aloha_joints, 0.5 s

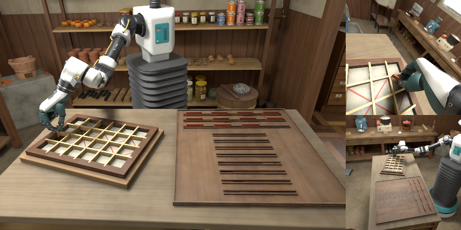R joints 43 40 70 -3 -93 69, 505 -642 74, 13 -3 -99, 1 -100 3, 1, tips 15 40 125, 21 56 125, 3 55 124, -9 38 59, -21 38 55. Torso joints 305. Base. Camera 1344 -609 531, -77 40 -50, 48 88 -3
[0.753, 0.704, 1.214, -0.048, -1.623, 1.206, 0.01, 0.015, 0.040, 0.125, 0.021, 0.056, 0.125, 0.003, 0.055, 0.124, -0.009, 0.038, 0.059, -0.021, 0.038, 0.055, 0.305, 0.000, 0.000, 0.000]

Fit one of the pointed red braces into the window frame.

[0.747, 0.711, 1.213, -0.032, -1.613, 1.215, 0.00, 0.015, 0.050, 0.122, 0.020, 0.051, 0.123, 0.004, 0.051, 0.122, -0.010, 0.038, 0.059, -0.020, 0.038, 0.055, 0.305, 0.000, 0.000, 0.000]
